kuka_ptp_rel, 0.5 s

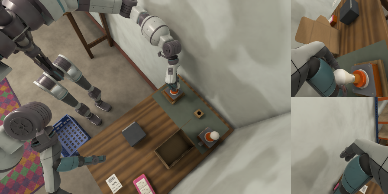R joints 95 61 -71 127 -135 107 -20, 661 -307 539, 76 19 -62, 7 -97 -21, 119, tips 21 -14 152, 30 130 154, 6 130 155. L joints 45 54 -41 94 78 -51 -68, 730 325 148, 47 12 -87, -20 98 2, 30, tips 21 -22 153, 22 -90 155, 9 -56 78. Torso joints 563. Base. Camera 779 -163 1083, -18 31 -93, 87 50 0

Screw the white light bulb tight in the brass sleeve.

R: PTP_REL {A1 0.08, A2 -0.05, A3 0.04, A4 0.04, A5 0.01, A6 0.10, A7 0.01}
L: PTP_REL {A1 -1.87, A2 -10.69, A3 9.65, A4 0.80, A5 -30.31, A6 -19.70, A7 49.98}
L: GRIP(37.5)
L: SET_thumb({thumb_x -0.2, thumb_y 4.5, thumb_z 0.0})
L: SET_index({index_x -0.2, index_y -5.6, index_z -1.0})
L: SET_middle({middle_x 0.0, middle_y 2.3, middle_z 11.2})
